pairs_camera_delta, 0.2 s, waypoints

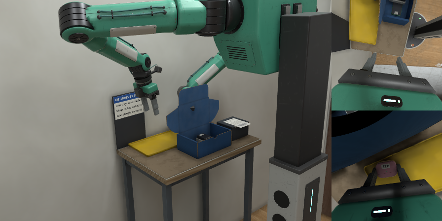R 123 118 1759, 12 98 13, -92 17 -36, 55. L -60 -2 1444, 21 88 43, 60 23 -76, 60. Base. Camera 699, -4 -95 -32

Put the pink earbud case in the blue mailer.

R: position x=-3 y=-39 z=-12 rotation rx=+0.0 ry=+0.1 rz=-0.1 grip=-3 | L: position x=+0 y=+0 z=+0 | base forward=+0 left=+0 turn_left=+0.0
